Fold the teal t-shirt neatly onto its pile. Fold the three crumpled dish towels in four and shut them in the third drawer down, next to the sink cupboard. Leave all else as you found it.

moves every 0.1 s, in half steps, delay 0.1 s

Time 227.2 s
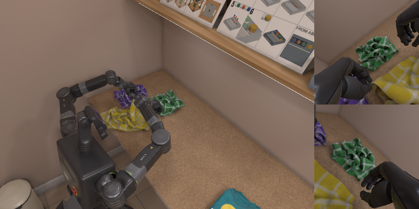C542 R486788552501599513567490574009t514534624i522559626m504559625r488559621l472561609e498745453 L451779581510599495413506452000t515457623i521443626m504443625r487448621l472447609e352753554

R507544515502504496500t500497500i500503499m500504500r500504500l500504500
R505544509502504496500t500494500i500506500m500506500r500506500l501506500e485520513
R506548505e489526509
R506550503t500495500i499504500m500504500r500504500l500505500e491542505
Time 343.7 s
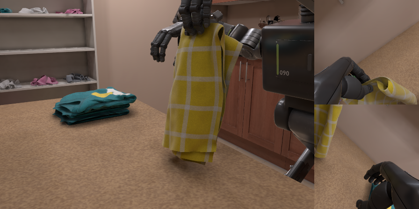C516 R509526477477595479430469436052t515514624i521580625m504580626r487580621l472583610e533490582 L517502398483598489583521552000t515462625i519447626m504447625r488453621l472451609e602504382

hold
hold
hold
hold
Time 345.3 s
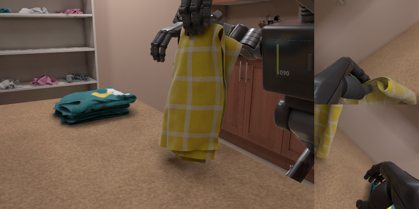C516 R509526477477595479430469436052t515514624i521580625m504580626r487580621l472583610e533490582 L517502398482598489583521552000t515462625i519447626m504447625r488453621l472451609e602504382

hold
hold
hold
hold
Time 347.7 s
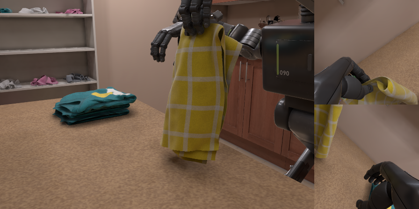C516 R509526477477595479430469436052t515514624i521580625m504580626r487580621l472583610e533490582 L517502398482598489583521552000t515462625i519447626m504447625r488453621l472451609e602504382

hold
hold
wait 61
L520500514
L536502532498500502500
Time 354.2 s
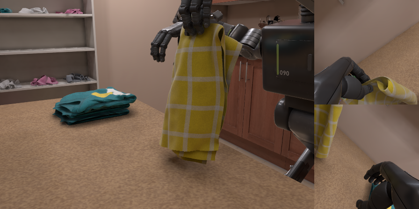C516 R509526477477595479430469436052t515514624i521580625m504580626r487580621l472583610e533490582 L517502398482598489583521552000t515462625i519447626m504447625r488453621l472451609e602504382

L550502544e512502490
L556504550500500502500e518488488
L560504554500500502500e524472488
L558504552498500502500e528464488
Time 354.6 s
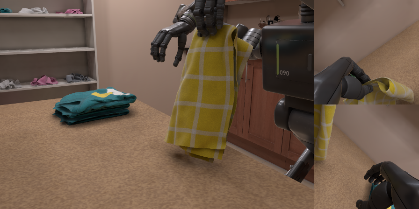C516 R509526477477595479430469436052t515514624i521580625m504580626r487580621l472583610e533490582 L527503407480597488582523552000t515462625i519447626m504447625r488453621l472451609e605504379

L552504544e524460494
L542504536e520466496
L524500522
R502496498
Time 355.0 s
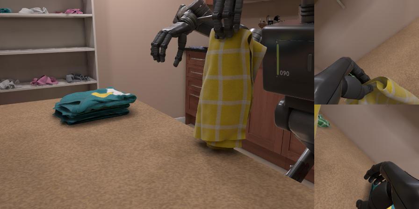C516 R509526477477595479430469436052t515514624i521580625m504580626r487580621l472583610e533490582 L537505417479597486582525552000t515462625i519447626m504447625r488453621l472451609e610496378

hold
L502498498
hold
hold
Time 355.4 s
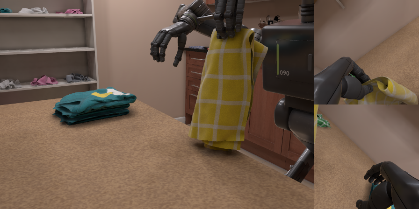C516 R509526477477595479430469436052t515514624i521580625m504580626r487580621l472583610e533490582 L538505418480597487582524552000t515462625i519447626m504447625r488453621l472451609e610496378

B500499499
B500496492
B499490482
B498484470
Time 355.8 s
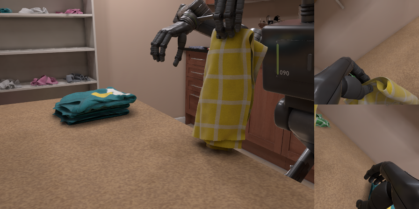C516 R509526478477595480429469437052t515514624i521580625m504580626r487580621l472583610e533490584 L537505419479597487582524551000t515462625i519447626m504447625r488453621l472451609e609496379

B498478459
B498473449
B497469442
B496465435
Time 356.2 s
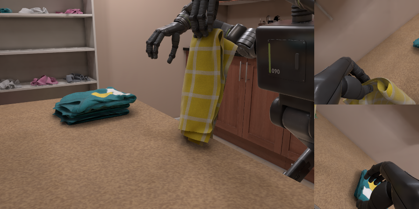C516 R504526498475595482423469444052t515514624i521580625m504580626r487580621l472583610e540490604 L527505436478597489587524543000t515462625i519447626m504447625r488453621l472451609e591496391

B495461428
B495460425
B494459422
B494459422
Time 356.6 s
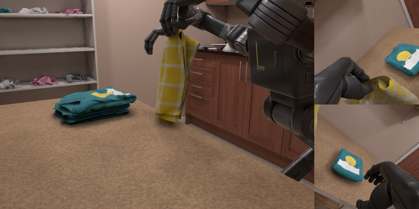C516 R501526545472595488412469463052t515514624i521580625m504580626r487580621l472583610e558490637 L508505480477597494595524522000t515462625i519447626m504447625r488453621l472451609e563496418

B495459424
B495461427
B496464432
B496468439
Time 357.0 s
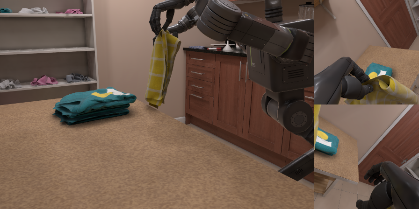C516 R509526593470595495406469485052t515514624i521580625m504580626r487580621l472583610e586490668 L501505528476597500597524499000t515462625i519447626m504447625r488453621l472451609e540496454

B497472446
B498476456
B498482466
R500498496500500500500 B499488477
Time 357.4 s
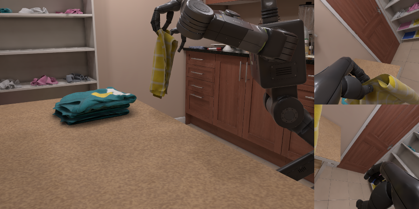C516 R521526625469595500405469500052t515514624i521580625m504580626r487580621l472583610e610490686 L503505561476597504595524483000t515462625i519447626m504447625r488453621l472451609e529496482

B500494488
B502497495
B506498495
B513496489
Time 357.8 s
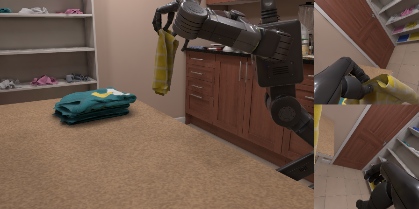C516 R526526633469595502405469505052t515514624i521580625m504580626r487580621l472583610e617490690 L504505571476597505595524478000t515462625i519447626m504447625r488453621l472451609e526496491

B519493482
B526490476
B531487471
B537485465
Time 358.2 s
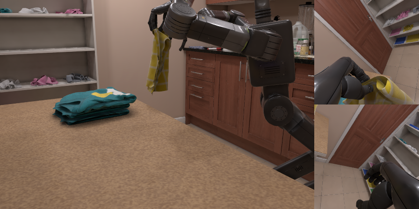C516 R523526642469595503405469510052t515514624i521580625m504580626r487580621l472583610e617490695 L498505581477597506593524474000t515462625i519447626m504447625r488453621l472451609e516496501

B542483461
B546481457
B551479452
B554477448
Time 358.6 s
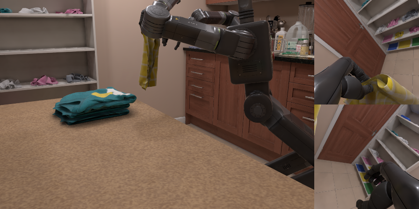C516 R518526666470595507407469521052t515514624i521580625m504580626r487580621l472583610e618490708 L486505608478597509590524463000t515462625i519447626m504447625r488453621l472451609e495496526

B557476445
B560474443
B563473441
B563473440
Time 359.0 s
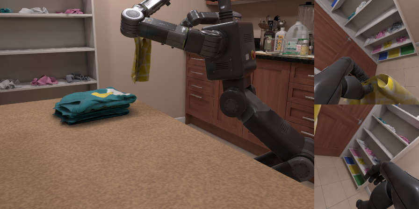C516 R516526700471595512412469536052t515514624i521580625m504580626r487580621l472583610e621490724 L475505648479597513582524449000t515462625i519447626m504447625r488453621l472451609e471496566

B564473439
B564472439
B564472439
B563473440
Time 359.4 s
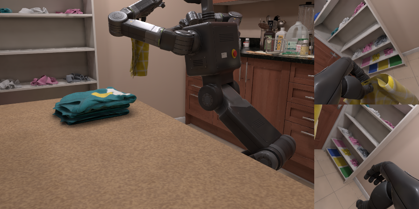C516 R520526733474595516419469550052t515514624i521580625m504580626r487580621l472583610e629490742 L471505689482597516573524436000t515462625i519447626m504447625r488453621l472451609e451496615

B561474442
B559475444
B557476445
B553478449
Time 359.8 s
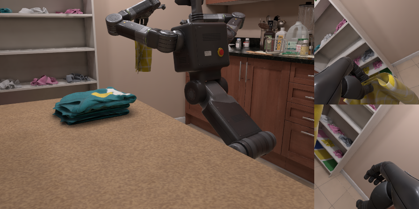C516 R532526773477595521431469565052t515514624i521580625m504580626r487580621l472583610e639490758 L475505739485597519558524422000t516462625i519447626m504447625r488453621l472451609e441496664

B550479453
B546481457
B541483462
B535486467
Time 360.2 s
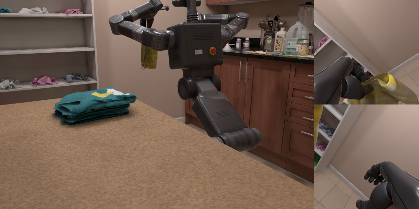C516 R546526800481595524441469574052t515514624i521580625m504580626r487580621l472583610e650490769 L485505775488597521546524415000t516462625i519447626m504447625r488453621l472451609e440496705

B530488472
B524491477
B518493483
B511496489
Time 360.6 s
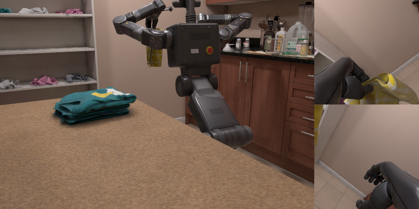C516 R556526815483595526448469579052t515514624i521580625m504580626r487580621l472583610e656490775 L493505795490597522539524411000t516462625i519447626m504447625r488453621l472451609e442496730

B505498495
B503500497
B507502496
B514504491
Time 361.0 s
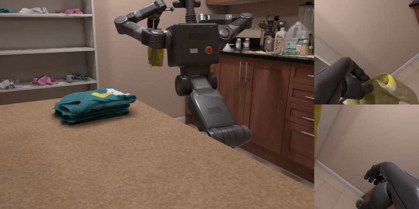C516 R559526818483595526449469581052t515514624i521580625m504580626r487580621l472583610e658490776 L495505799491597522537524410000t516462625i519447626m504447625r488453621l472451609e443496736

B521506487
B527508482
B533509478
B538510475
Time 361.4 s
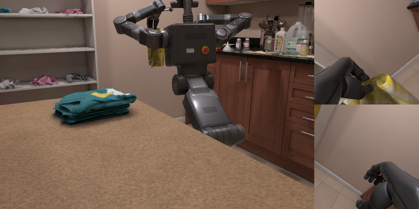C516 R558526825484595527453469582052t515514624i521580625m504580626r487580621l472583610e656490779 L494505809491597523533524409000t516462625i519447626m504447625r488453621l472451609e439496747

B543512472
B547513469
B552513465
B556514463
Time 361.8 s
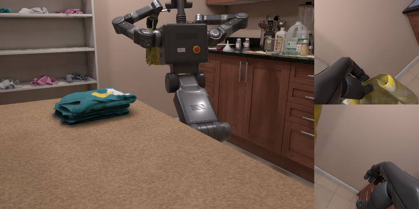C516 R559526839487595528460469586052t515514624i521580625m504580626r487580621l472583610e652490786 L493505829493597523525524406000t516462625i519447626m504447625r488453621l472451609e434496772

B559515461
B562516459
B563516458
B566517457
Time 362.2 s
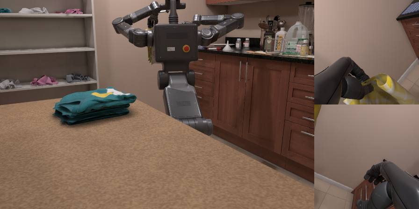C516 R561526860490595529470469590052t515514624i521580625m504580626r487580621l472583610e648490795 L495505857496597524514524404000t516462625i519447626m504447625r488453621l472451609e429496807

B566517456
B566517456
B566516457
B564516458
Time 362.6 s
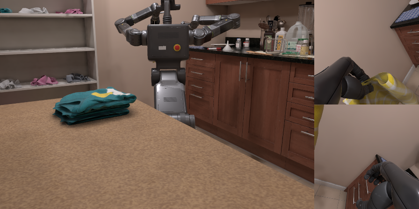C516 R566526879494595530481469593052t515514624i521580625m504580626r487580621l472583610e644490807 L500505885499597524503524403000t516462625i519447626m504447625r488453621l472451609e429496848

B562516459
B559515461
B557515463
B554514464
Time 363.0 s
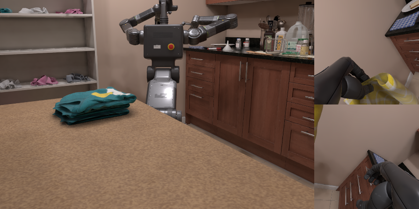C516 R575526903498595531494469595052t515514624i521580625m504580626r487580621l472583610e642490818 L510505917502597524489524404000t516462625i519447626m504447625r488453621l472451609e434496885

B549513467
B545512470
B540511474
B534509477
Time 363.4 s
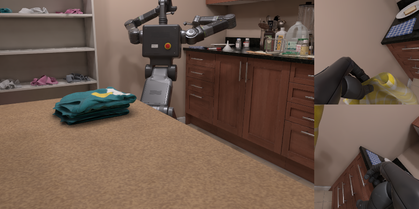C516 R583526918501595531504469595052t515514624i521580625m504580626r487580621l472583610e642490827 L521505939505597524479524405000t516462625i519447626m504447625r488453621l472451609e442496915

B528507482
B522506486
B515505490
B509503493
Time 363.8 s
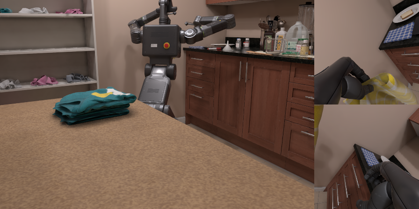C516 R589526927503595531509469595052t515514624i521580625m504580626r487580621l472583610e642490832 L528505951506597523474524406000t516462625i519447626m504447625r488453621l472451609e447496932

hold
hold
hold
hold
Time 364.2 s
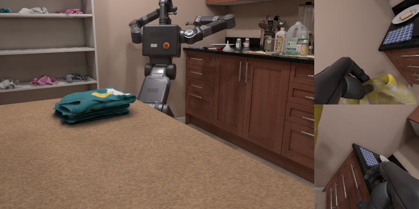C516 R590526928503595531511469595052t515514624i521580625m504580626r487580621l472583610e642490833 L529505953507597523473524407000t516462625i519447626m504447625r488453621l472451609e449496935

hold
hold
hold
hold
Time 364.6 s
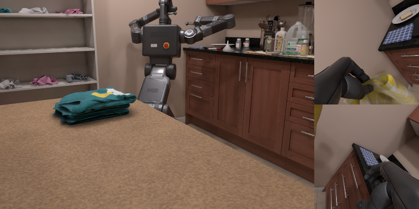C516 R590526928503595531511469595052t515514624i521580625m504580626r487580621l472583610e642490833 L529505953506597523473524407000t516462625i519447626m504447625r488453621l472451609e449496935

hold
hold
hold
hold
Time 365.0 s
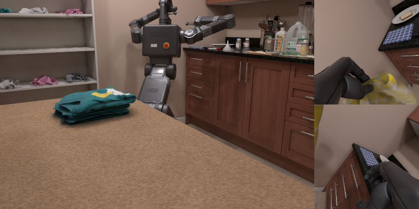C516 R590526928503595531511469595052t515514624i521580625m504580626r487580621l472583610e642490833 L529505953507597523473524407000t516462625i519447626m504447625r488453621l472451609e449496935

hold
hold
B506501500
B519502500
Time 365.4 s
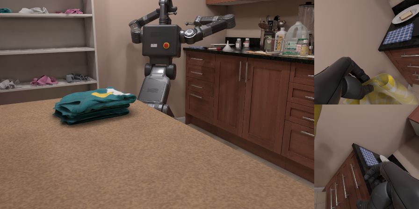C516 R590526928503595531511469595052t515514624i521580625m504580626r487580621l472583610e642490833 L529505953507597523473524407000t516462625i519447626m504447625r488453621l472451609e449496935

B531503500
B534504500
B527504500
B514502500
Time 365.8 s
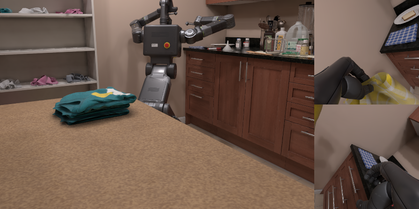C516 R592526939503595531511469595052t515514624i521580625m504580626r487580621l472583610e644490844 L531505964506597523473524407000t516462625i519447626m504447625r488453621l472451609e451496946

hold
hold
hold
hold
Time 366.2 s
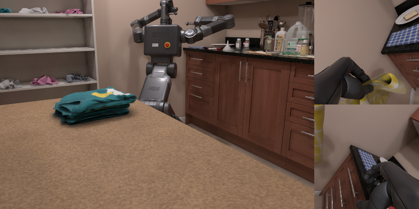C516 R592525941503595531510469594052t515514624i521580625m504580626r487580621l472583610e645490847 L531504966507597524473525407000t516462625i519447626m504447625r488453621l472451609e451495950

hold
hold
hold
hold
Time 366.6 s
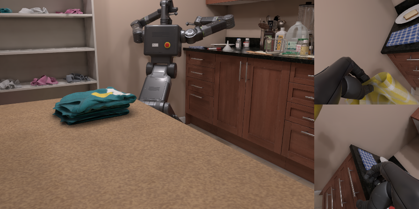C516 R593526943503595530511469595052t515514624i521580625m504580626r487580621l472583610e644490848 L532505968506597523473524407000t516462625i519447626m504447625r488453621l472451609e451496950

R498498498 L498498498
hold
R498504502e502512506 L498504502e504510502
R498512500e508538514 L498514500e510530510
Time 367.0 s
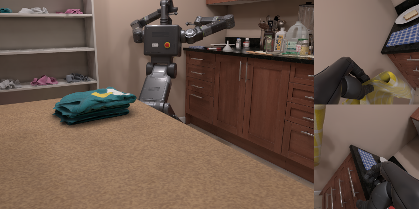C516 R593526942503595531511469595052t515514624i521580625m504580626r487580621l472583610e644490848 L532505968507597523473524407000t516462625i519447626m504447625r488453621l472451609e451496950

R498526500498500500500e514564520 L498526502498500500500e518552518
R500540502e514580524 L498538502e522566522
R498550502498500500500e514586526 L500550502e522572524
R498550500e512582522 L498550502500500500500e518568522
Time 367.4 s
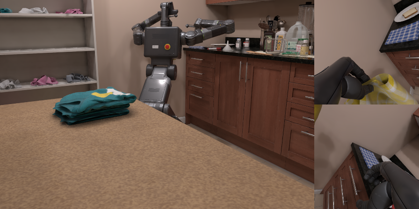C516 R593531943503595530511470595052t515514624i521580625m504580626r487580621l472583610e647503852 L532510968507597522473523407000t516462625i519447626m504447625r488453621l472451609e454506953

R498544498e510574520 L498546498e512556520
R498538498500500500500e508566518 L498538498e506540518
R496538498e508564520 L498538498e502532516
R496542500e508566522 L496542500e498532516
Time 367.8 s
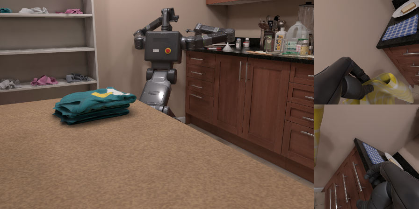C516 R593543943503596529511470595052t515514624i521580625m504580626r487580621l472583610e649519856 L532522969506597522473523407000t516462625i519447626m504447625r488453621l472451609e457518958

R498542502e508566522 L496540500498500500500e498528516
R498542500e508570524 L498540500e500530516
R498536498e508564524 L498536498e500528514
R498534498e506560524 L498534498e498526514
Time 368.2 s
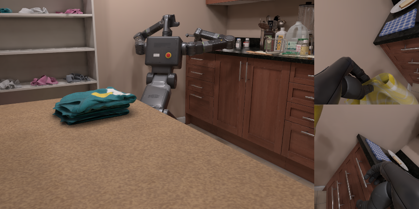C516 R593553944503596529511471595052t515514624i521580625m504580626r487580621l472583610e651534861 L532532969506598521473522406000t516462625i519447626m504447625r488453621l472451609e457525961

R496538498e508564528 L496538498e500528514
R498538500e508568532 L496538498e500530514
R498540498e508570534 L498538498e500530514
R502498498500500500500 L502498500e500502500
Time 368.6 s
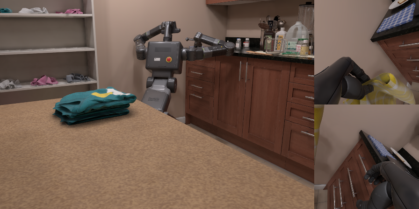C516 R593561943503595530511470595052t515514624i521580625m504580626r487580621l472583610e653548866 L532541969506598521473522406000t516462625i519447626m504447625r488453621l472451609e457531964

hold
hold
hold
hold
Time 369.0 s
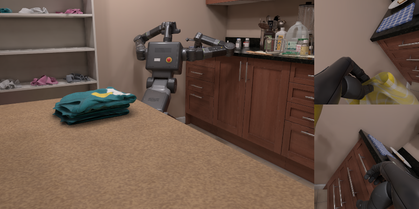C516 R594561943503596529511470595052t515514624i521580625m504580626r487580621l472583610e653547865 L532540969506598521473522406000t516462625i519447626m504447625r488453621l472451609e456531964

hold
hold
hold
Rt510505501i500508500m500502500r500501500
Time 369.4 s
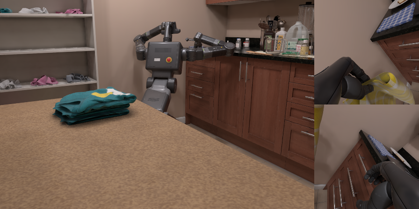C516 R593561943503595529511470595052t515514624i521580625m504580626r487580621l472583610e653547865 L532540969506598521473522406000t516462625i519447626m504447625r488453621l472451609e456531964

Rt538524496i501525497m500517502r500509501l500502499
Rt552547481i503544487m500542498r499526499l497510497
Rt541564463i505549476m500558484r497543491l492526488
Rt505566455i504534477m501546480r496547481l490533480
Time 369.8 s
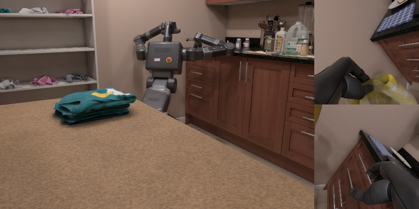C516 R593561943503595529511470595053t554536620i522607622m504602628r487593623l471586608e653547865 L532540969506598521473522406000t516462625i519447626m504447625r488453621l472451609e456531964

Rt487544468r497530483l493523484
Rt488517488i501503496m500512489r498515488l497511491
Rt493504499i500494505m500504496r499507493l498505496
Rt500500501i498475514m500488508r500497502l499500499
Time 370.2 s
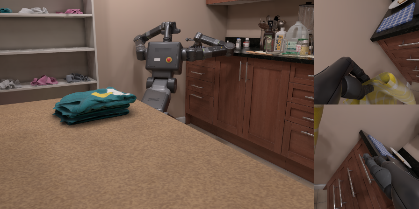C516 R593561943503595530511470595029t561600576i526641599m505649607r483639604l462619590e653547865 L532540969506598521473522406000t516462625i519447626m504447625r488453621l472451609e456531964

Rt502498502i497456510m500460515r502474513l502487508
Rt503496502i497454500m500447509r503452510l505466511
Rt502497502i499468492m500454495r503450498l505462504
Rt503497501m500475492r502468493l504469496
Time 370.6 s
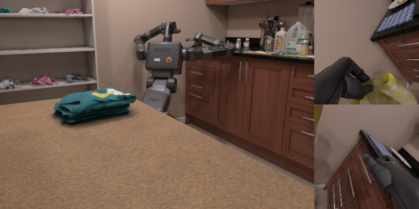C516 R593561943503595529511470595000t562598579i523595611m504610620r485612614l464603598e653547865 L532541969506598521473522406000t516462625i519447626m504447625r488453621l472451609e456531964

Ri500495497l502483495
Rm500497498r500495498
Rl501496497
hold
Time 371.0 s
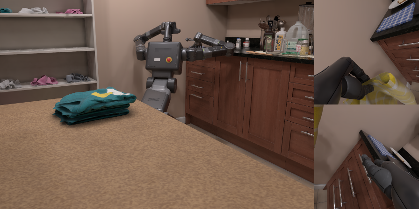C516 R593561943503595529511470595000t564595580i523581605m505585612r487580607l468571594e653547865 L532541969506598521473522406000t516462625i519447626m504447625r488453621l472451609e456531964

hold
hold
hold
hold
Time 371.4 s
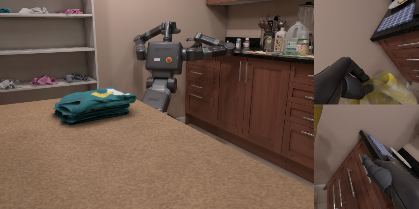C516 R593561943503596529511470595000t565595580i523581605m505584611r486579606l469569591e653547865 L532541969506598521473522406000t516462625i519447626m504447625r488453621l472451609e456531964

hold
hold
hold
hold
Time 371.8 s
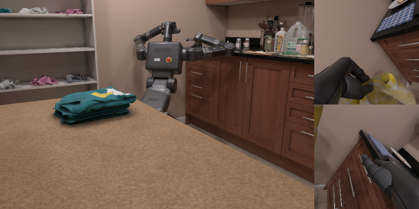C516 R593561943503596529511470595000t565595580i523581605m505584611r486579606l469569591e653547865 L532541969506598521473522406000t516462625i519447626m504447625r488453621l472451609e456531964

hold
hold
hold
hold
